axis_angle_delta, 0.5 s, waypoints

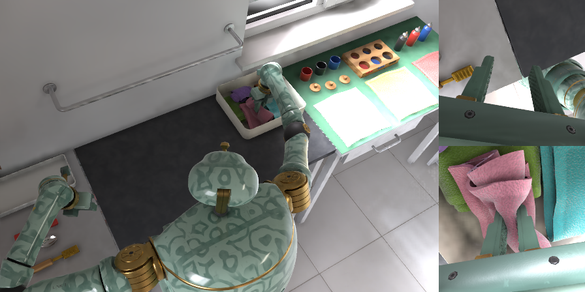R 577 -491 63, 0 10 -100, -2 -100 -10, 14. L 391 302 207, 14 -27 -95, -54 -83 15, 45. Base. Camera -289 285 1451, 46 -32 -83, -49 -87 6

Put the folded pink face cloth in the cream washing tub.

right position: 0.0 -1.3 0.0; rotation: 0.71 -0.70 -0.02 0.5; gripper: 0.7
left position: 0.0 0.0 0.0
base: 0.0 0.0 0.0
